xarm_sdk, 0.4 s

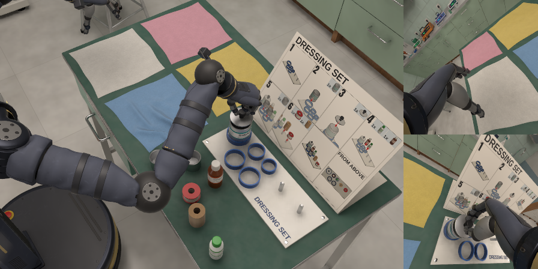R 650 -363 949, 0 0 -100, 94 -34 0, 13, tips 15 31 124, 24 58 124, 6 61 125, -10 43 56, -22 42 51. L 512 173 977, 0 0 -100, -100 0 0, 96, tips 15 12 123, 21 -106 124, 4 -106 125, -13 -107 122, -28 -104 102. Base. Camera 99 -890 1895, 35 46 -82, 79 -61 0
right.set_servo_cartesian([650.1, -363.3, 948.9, -180.0, 0.1, 69.9])
right.set_gripper_position(117)
right.move_thumb(15.1, 31.0, 123.7)
right.move_index(24.1, 57.5, 124.3)
right.move_middle(5.8, 61.1, 125.5)
right.move_ring(-10.4, 42.9, 55.7)
right.move_little(-22.1, 41.7, 50.7)
left.set_servo_cartesian([512.3, 172.9, 977.3, 180.0, 0.0, -90.0])
left.set_gripper_position(850)
left.move_thumb(15.0, 12.0, 123.1)
left.move_index(21.1, -105.6, 124.2)
left.move_middle(4.0, -106.2, 125.3)
left.move_ring(-12.6, -106.9, 121.5)
left.move_little(-28.2, -104.4, 102.2)
base.move(0.0, 0.0, 0.0)

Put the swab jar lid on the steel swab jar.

right.set_servo_cartesian([650.1, -364.0, 939.0, -180.0, 0.1, 69.9])
right.set_gripper_position(0)
right.move_thumb(16.2, 45.6, 119.0)
right.move_index(22.7, 52.3, 122.7)
right.move_middle(5.6, 53.0, 122.3)
right.move_ring(-10.2, 42.5, 55.8)
right.move_little(-21.5, 41.3, 51.0)
left.set_servo_cartesian([512.3, 173.0, 977.3, 180.0, 0.0, -90.0])
base.move(0.1, 0.0, 0.0)
